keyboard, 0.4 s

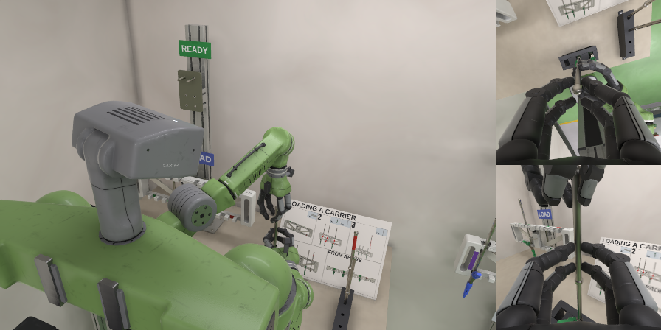R 107 734 917, -15 0 99, 99 0 15, 5, tips 19 -11 146, 18 11 146, -18 10 147, -18 -11 146. L 95 646 908, 0 100 0, 75 0 -66, 9, tips 19 11 147, 18 -13 148, -18 -11 147, -18 11 147. Base. Camera 1056, 1 46 89, 100 -2 0

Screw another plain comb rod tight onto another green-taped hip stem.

R> r1 z2 thumb 0 -15 6 index 0 20 9 middle 0 22 10 ring 0 -21 10 L> f1 x9 thumb 0 -7 -4 index 0 10 -5 middle 0 10 -5 ring 0 -10 -5
